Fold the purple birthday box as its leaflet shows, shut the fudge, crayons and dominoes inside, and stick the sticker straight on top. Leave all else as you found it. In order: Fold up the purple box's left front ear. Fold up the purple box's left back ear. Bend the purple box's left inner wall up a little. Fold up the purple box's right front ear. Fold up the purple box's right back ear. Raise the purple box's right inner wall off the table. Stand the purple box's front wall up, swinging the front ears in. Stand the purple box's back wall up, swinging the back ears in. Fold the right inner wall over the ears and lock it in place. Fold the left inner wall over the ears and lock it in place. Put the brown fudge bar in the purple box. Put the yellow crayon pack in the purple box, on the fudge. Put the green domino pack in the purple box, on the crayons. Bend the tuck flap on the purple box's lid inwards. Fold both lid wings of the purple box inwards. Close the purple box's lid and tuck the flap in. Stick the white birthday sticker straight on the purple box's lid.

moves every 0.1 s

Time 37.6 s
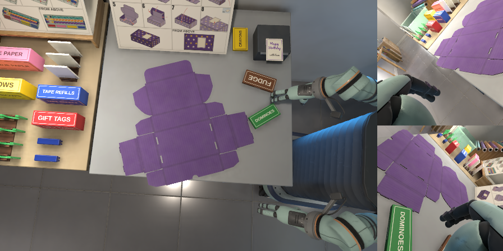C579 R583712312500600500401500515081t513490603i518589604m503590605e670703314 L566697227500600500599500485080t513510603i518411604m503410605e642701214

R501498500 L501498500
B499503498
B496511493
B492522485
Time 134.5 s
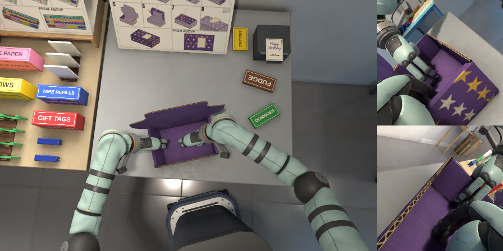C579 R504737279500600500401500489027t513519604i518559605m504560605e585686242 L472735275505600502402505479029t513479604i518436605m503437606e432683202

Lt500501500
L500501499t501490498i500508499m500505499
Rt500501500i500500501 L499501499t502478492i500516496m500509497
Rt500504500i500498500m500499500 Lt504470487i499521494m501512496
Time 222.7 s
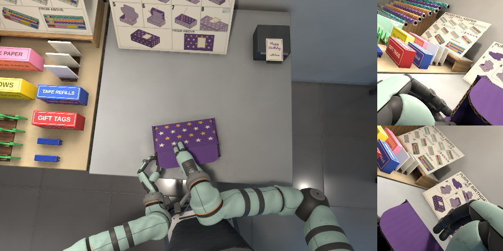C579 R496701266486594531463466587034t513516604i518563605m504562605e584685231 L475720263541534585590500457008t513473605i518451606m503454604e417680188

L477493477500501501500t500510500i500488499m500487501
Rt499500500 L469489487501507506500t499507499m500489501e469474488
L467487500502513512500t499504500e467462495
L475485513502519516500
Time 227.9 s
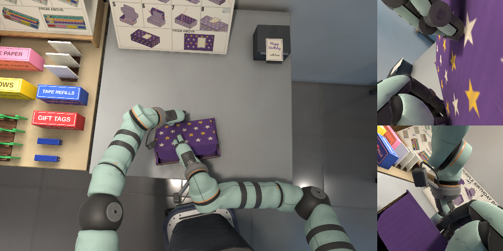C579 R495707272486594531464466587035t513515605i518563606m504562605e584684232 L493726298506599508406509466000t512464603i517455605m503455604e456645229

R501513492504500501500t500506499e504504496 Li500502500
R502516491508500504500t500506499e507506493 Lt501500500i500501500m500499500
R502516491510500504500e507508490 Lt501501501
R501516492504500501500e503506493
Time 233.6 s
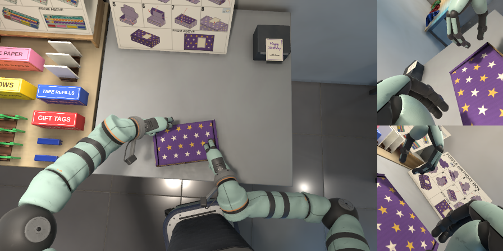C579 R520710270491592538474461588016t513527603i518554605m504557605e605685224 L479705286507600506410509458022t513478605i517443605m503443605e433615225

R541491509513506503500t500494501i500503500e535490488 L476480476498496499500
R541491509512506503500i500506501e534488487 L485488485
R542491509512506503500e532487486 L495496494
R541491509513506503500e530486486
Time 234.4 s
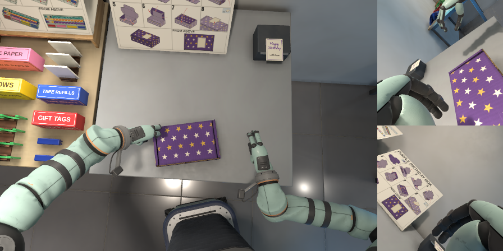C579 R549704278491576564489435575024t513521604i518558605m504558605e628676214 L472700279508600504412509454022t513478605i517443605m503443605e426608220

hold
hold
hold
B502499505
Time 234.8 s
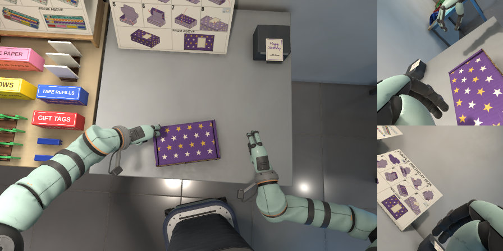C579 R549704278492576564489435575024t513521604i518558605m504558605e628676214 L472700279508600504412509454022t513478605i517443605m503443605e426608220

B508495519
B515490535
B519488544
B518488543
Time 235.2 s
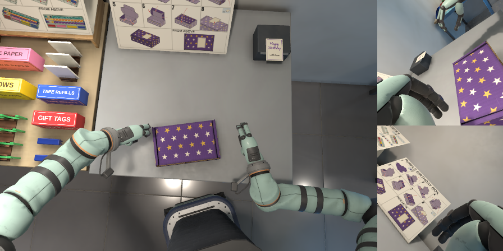C579 R540703286486576563482435574024t513521604i518558605m504558605e624676230 L463700280507600505416509446022t513478605i517443605m503443605e422609217

B513491531
B506496514
hold
hold
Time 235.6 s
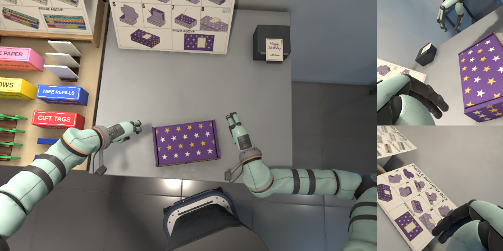C579 R534704291482576562478435573024t513521604i518558605m504558605e622676239 L458700281507600505419509441022t513478605i517443605m503443605e420608215

hold
hold
hold
hold
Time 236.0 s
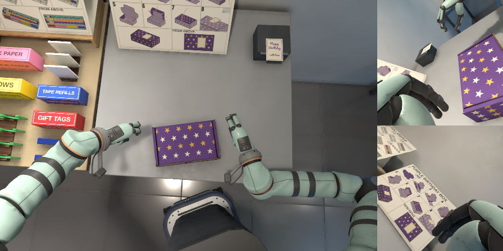C579 R534704291482576562478435573024t513521604i518558605m504558605e621676239 L458700281507600505419509441022t513478605i517443605m503443605e421609215

hold
hold
R500498498
R504499501501501500500
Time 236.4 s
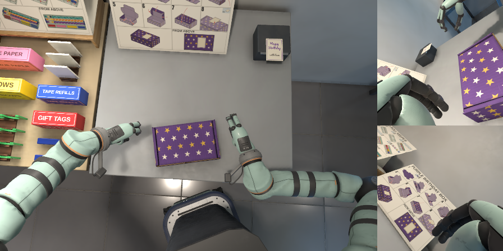C579 R534704290482576562478435573024t513521604i518558605m504558605e621676239 L458699280507600505419509441022t513478605i517443605m503443605e421608215

R518499511504504501500
R533499519508506501500
R539500521509507501500e517487494
R539500521509507501500e514488495
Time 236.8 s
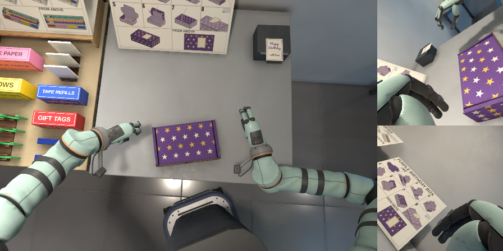C579 R547704298486570570485428568024t513521604i518558605m504558605e628672236 L458700281507600505419509441022t513478605i517443605m503443605e421608215

R537500523509508501500e510493495
R535502525509508502500e506496496
R532507528509507501500e501500499
R529511531508507501500e495505502
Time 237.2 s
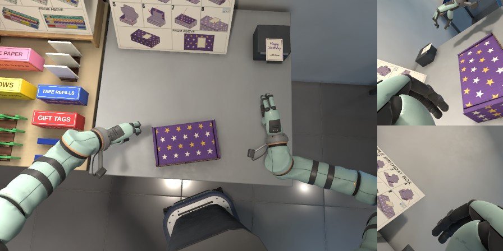C579 R563706310493559580493419559024t513521604i518558605m504558605e631670234 L458700280507600505419509441022t513478605i517443605m503443605e421608215

R525513533507506501500e490509505
R522514534507506501500e485510508
R519516533506506501500
R516515532505505500500
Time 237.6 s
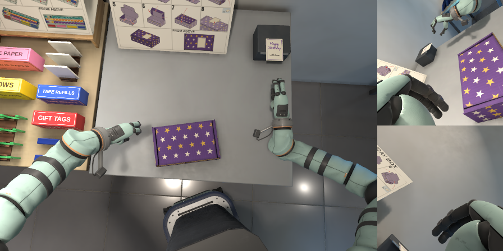C579 R574713326500550586500414550024t513521604i518558605m504558605e625674237 L458700281507600505419509441022t513478605i517443605m503443605e421608215

R511514529504503500500
R506513526502502500500
R502512524
R500510521
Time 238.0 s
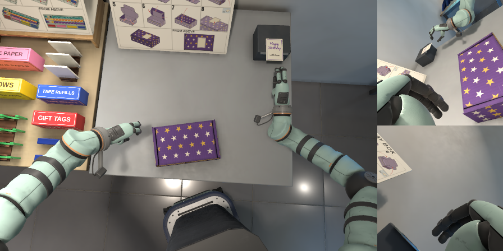C579 R578719339502547588501412547024t513521604i518558605m504558605e616678242 L458700281507600505419509441022t513478605i517443605m503443605e421608215

R499504511
R498499502
hold
hold
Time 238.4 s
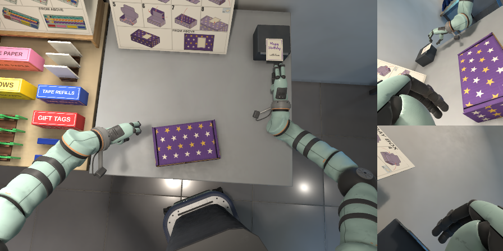C579 R577721342503547588501412547024t513521604i518558605m504558605e613678244 L458700281507600505419509441022t513478605i517443605m503443605e421608215

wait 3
R499498499
hold
R499498499
hold
hold
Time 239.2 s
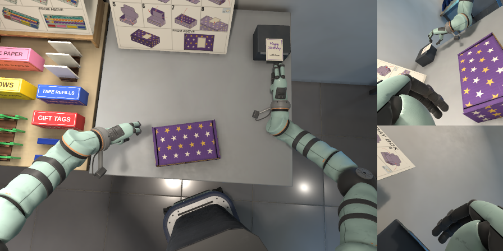C579 R577721342503547588501412547024t513521604i518558605m504558605e612678244 L458700281507600505419509441022t513478605i517443605m503443605e421608215

R500498505
R501500515
R501500520500501501500
R501499518
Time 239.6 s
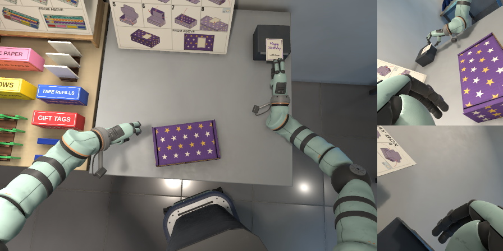C579 R578722348503547588502412547024t513521604i518558605m504558605e607678248 L458700281507600505419509441022t513478605i517443605m503443605e421608215

R500499515
R500498513
R500497508
hold
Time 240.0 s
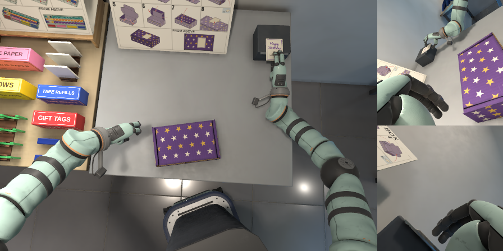C579 R578722354503547588502412547024t513521604i518558605m504558605e601678251 L458700281507600505419509441022t513478605i517443605m503443605e421608215

R500498499
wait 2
Rt500504500i500496500m500496500
R500499498
Rt500504500i500496500m500496500
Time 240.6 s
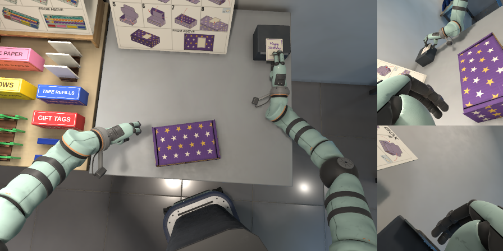C579 R578722354503547588502412547019t513524604i518555605m504555605e601678251 L458700281507600505419509441022t513478605i517443605m503443605e420608215

R500497499t500503500i500496500m500496500
R500497499t500503500i500496500m500496500
Rt500503500i500496500m500496500
Rt499503500i500496500m500496500
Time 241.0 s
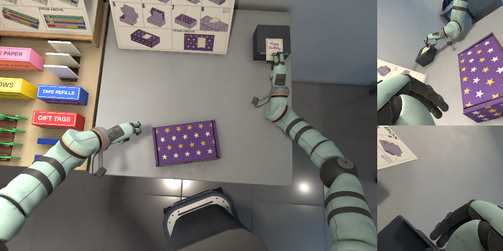C579 R578722355503547588502412547011t513527604i518551605m504550605e601678251 L458700281507600505419509441022t513478605i517443605m503443605e420608215

Rt499503500i500496500m500496500
Rt500504500i500495500m500495500
Rt500504500i500495500m500495500
R500497496t500504500i500495500m499500500
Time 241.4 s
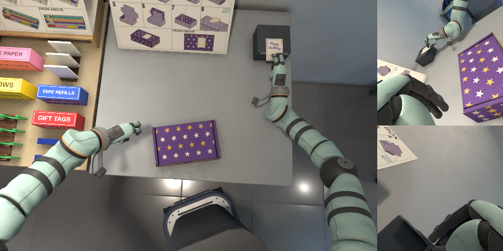C579 R578722354503547588502412547003t513531604i518546606m504546606e601678251 L458700280507600505419509441022t513478605i517443605m503443605e421608215

R500495493t500505500i500500499m500501500
R499492489t500501500i500497499m500498499
R499489487t501504498i500495498m500496499e515496496
R499489486t501507497i499492498m500495499e515495496
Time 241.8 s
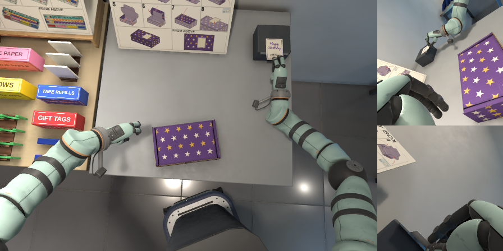C579 R578719351503547588502412547000t513533604i518544605m503545605e607677249 L458700281507600505419509441022t513478605i517443605m503443605e420608215

R500489485t501510496i499492497m500496498
R500488484
R499487483
R499484480
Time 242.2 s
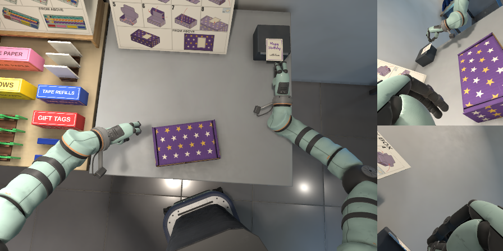C579 R577715344503548588502412547000t512535603i517542605m503541604e615675245 L458700281507600505419509441022t513478605i517443605m503443605e421608215

R499481478
R499478475
R499475472t501503499i500497499m500500501e521490489
R499474467t501501500i500499500m500501501e522488488
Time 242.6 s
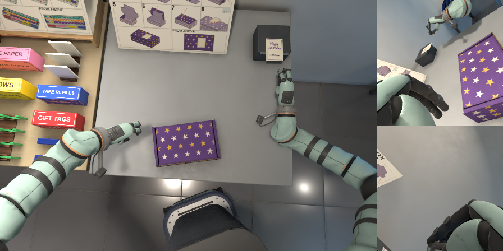C579 R577706333503548588502412548000t512535603i517542605m503542604e625671240 L458700281507600505419509441022t513478605i517443605m503443605e421608215

R499473463t501500500
R499479472
R499490488t501502500i500497499
hold
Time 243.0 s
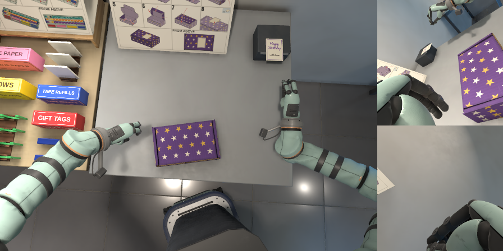C579 R577698322503548588502412547000t512534604i518542605m503542605e632668235 L458699280507600505419509441022t513478605i517443605m503443605e421608215

hold
R500501501t501503499m500499500
R500513509501500500500t501501499i500499499m500501500
R500526518t501495500i500506500m500507500
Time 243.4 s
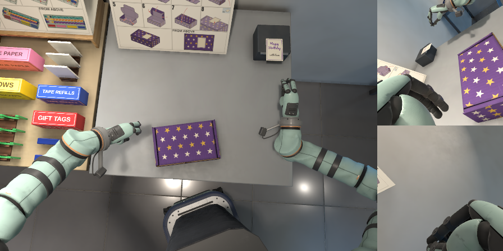C579 R577701324503547588502412547000t512534604i518542605m503542605e630670235 L458700281507600505419509441022t513478605i517443605m503443605e421608215

R500532522t500489501i500512501m500513501
R500532523500500499500t500489501i500512501m500513501e475513514
R501528524t500492500i500509500
R501523525
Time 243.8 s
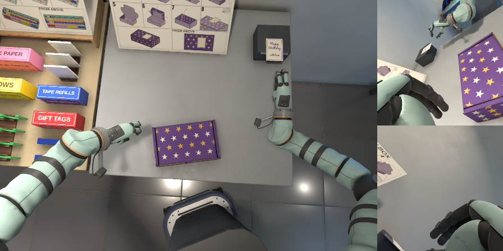C579 R577715335503546589501411546019t513524605i518554606m503556606e620676241 L458700281507600505419509441022t513478605i517443605m503443605e421608215

R500516525
R500510525
R501504523
R500500520
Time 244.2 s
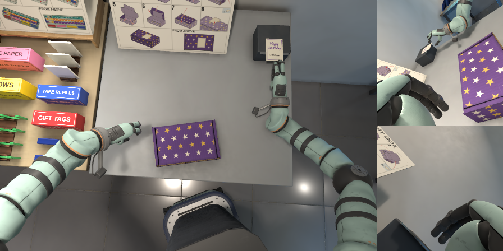C579 R578721347503546589501411546022t513522604i518556605m503557606e609678247 L458700281507600505419509441022t513478605i517443605m503443605e421608215

R500498516
R501498513
R500498512
R500498510
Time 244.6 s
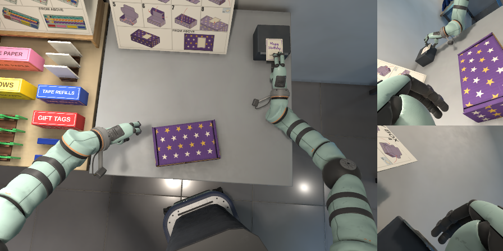C579 R578722354503546589501411546022t513522604i518556605m503557606e602678251 L458700281507600505419509441022t513478605i517443605m503443605e421608215

R500497505
hold
hold
hold
hold
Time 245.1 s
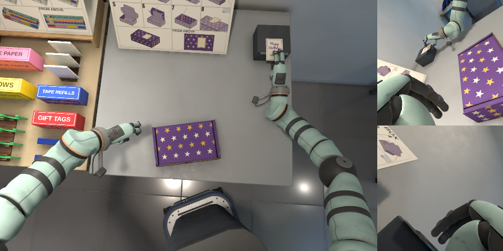C579 R578721355503546588502411546022t513522604i518556605m503557606e600678252 L458700281507600505419509441022t513478605i517443605m503443605e420608215

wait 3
Rt500505500i500495500m500494500
hold
Ri500495500m500494499
Rt500504500i500494500m500494499
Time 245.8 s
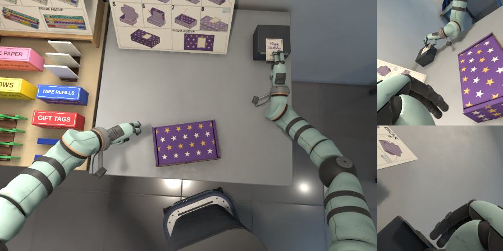C579 R578721355503546588502411546011t513527604i518551605m503551605e600678252 L458700281507600505419509441022t513478605i517443605m503443605e420608215

Rt500503500i500495500m500494500
Rt500503500i500494500
Rt500504500i500494500m500495500
Ri500495500m500495500
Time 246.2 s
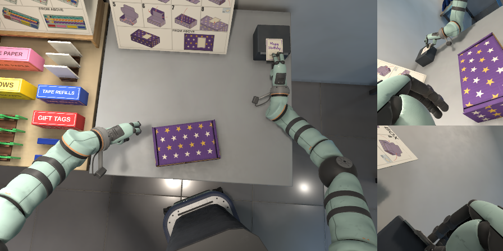C579 R578721355503546589502411546002t513531604i518545606m503545606e600678252 L458700281507600505419509441022t513478605i517443605m503443605e420608215

Rt500504500i500497499
R500498498t500503499i499496498m501498499
Rt501508497i499493497m501497497
Rt501512495i499491496m501495496
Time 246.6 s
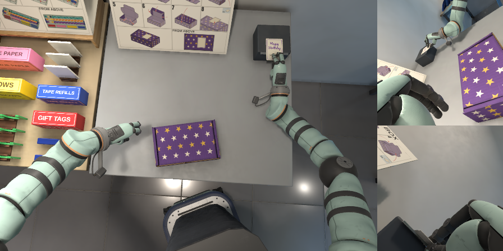C579 R578721355503546589502411546000t513532604i518542605m504543605e600678252 L458700281507600505419509441022t513478605i517443605m503443605e421608215

Rt501513495
Rm500497498
hold
Rt501511496m500497499
hold
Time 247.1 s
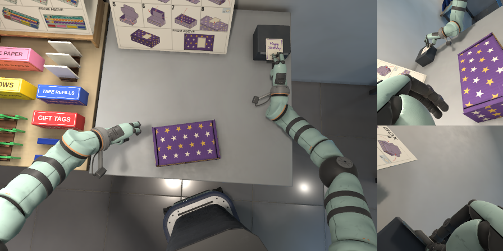C579 R578721355503546589502411546000t513533604i518542605m504543604e600678252 L458700280507600505419509441022t513478605i517443605m503443605e421608215

R500499497
R500497495
R500496492
R500495490
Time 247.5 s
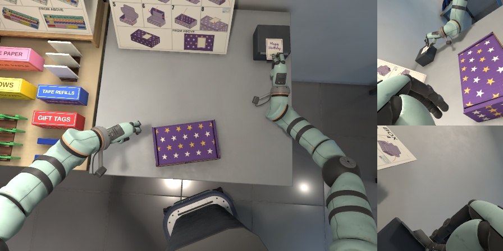C579 R578721355503547588502411546000t513532604i518541605m504543605e602677251 L458700281507600505419509441022t513478605i517443605m503443605e420608215

R499493487
R499491487
R500492488t502512495i499496498
R499492488
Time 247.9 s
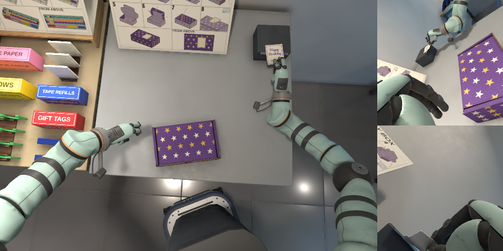C579 R578718349504547588502412547000t513532604i518540605m504543605e609677248 L458699280507600505419509441022t513478605i517443605m503443605e420608215

R499491487e513495496
R499490486
R499488484
R499485480
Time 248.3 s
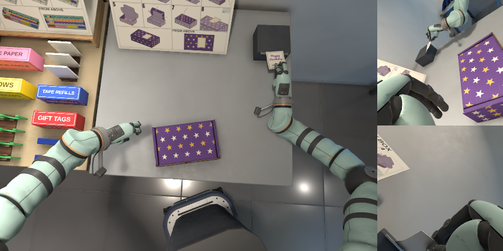C579 R578713342504547588502412547000t512532604i517540605m504543605e616675245 L458700281507600505419509441022t513478605i517443605m503443605e421608215

R499481479
R499480478
R499478476
R499477474
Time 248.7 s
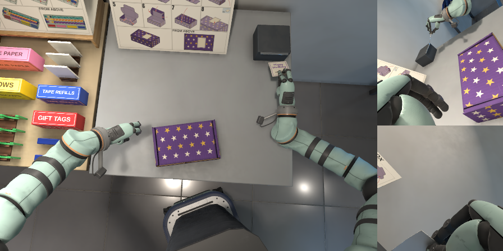C579 R577705332503547588502412547000t512532604i517540605m504543605e625672240 L458700281507600505419509441022t513478605i517443605m503443605e421608215

R499482478e514491493
R499490489
hold
hold
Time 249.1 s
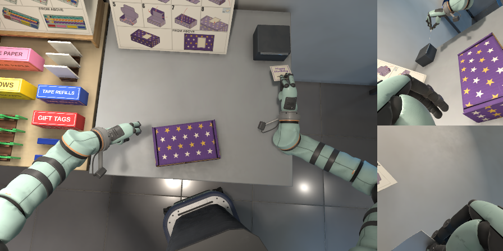C579 R577701328503547588502412547000t512532604i517540605m504543605e629669238 L458700281507600505419509441022t513478605i517443605m503443605e421608215

hold
hold
R485498487500499501500 L506498499500503501500
R469498475 L513499499500505501500
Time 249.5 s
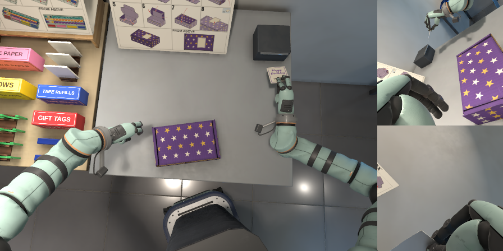C579 R572701325502547588502412547000t512532604i517540605m504543605e628671237 L460700281506600505418508444022t513478605i517443605m503443605e422608216

R464498472500499502500 L514499500500506501500
R464498472500498502500e486517497 L514499500499506501500
R464498472501498502500t503513495i500497498e484516498 L514499500499506501500
R464498473501498502500e482518497 L515500500500506501500
